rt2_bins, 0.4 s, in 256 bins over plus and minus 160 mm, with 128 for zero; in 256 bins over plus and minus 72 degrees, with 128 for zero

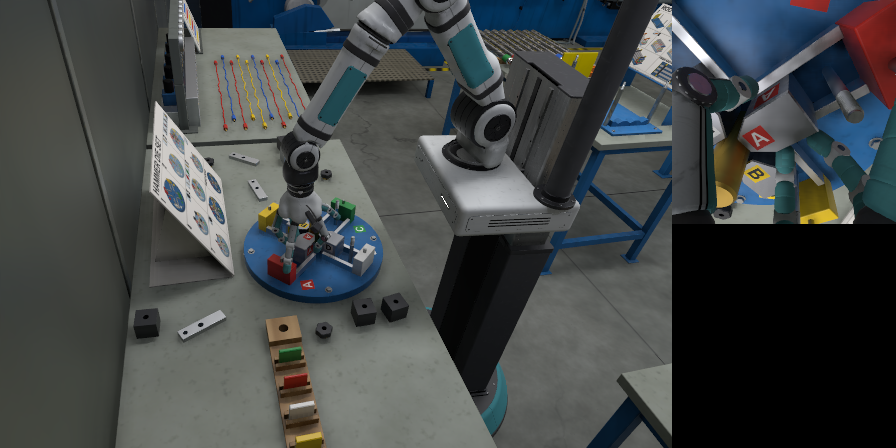R 485 73 71, -3 -1 -100, 77 -63 -2, 53, tips 0 -46 147, 111 -36 130, 17 24 146, -15 23 146, -112 -36 129. Base. Camera 602 956 835, -17 -76 -62, -98 16 8

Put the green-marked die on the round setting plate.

0 128 128 128 128 128 128 166 128 131 128 127 129 129 130 130 129 122 134 129 128 128 129 128 128 128
